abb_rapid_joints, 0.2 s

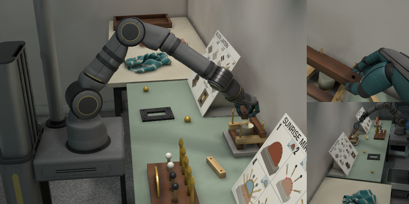R joints -18 33 -27 95 71 33 -47, 601 51 165, 2 38 -92, 100 -4 0, 17, tips 14 24 104, 18 53 106, 3 54 105. Torso joints 556. Base. Camera 205 -1264 836, 5 91 -42, 100 -7 -3
MoveAbsJ [-17.6,32.8,-27.2,95.4,71.3,33.1,-46.7], vmax, fine, tool0;
g_MoveTo 16.6;
Set_thumb [13.6,23.9,104.2];
Set_index [18.2,52.7,105.7];
Set_middle [3.4,53.5,104.7];
Set_torso [555.7];
Set_base [0.0,0.0,0.0];

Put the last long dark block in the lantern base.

MoveAbsJ [-16.6,32.4,-25.5,97.6,74.3,31.8,-50.9], vmax, fine, tool0;
g_MoveTo 1.7;
Set_thumb [16.4,43.9,97.2];
Set_index [16.8,38.9,100.4];
Set_middle [3.8,48.2,102.1];
Set_base [0.0,-0.2,0.0];
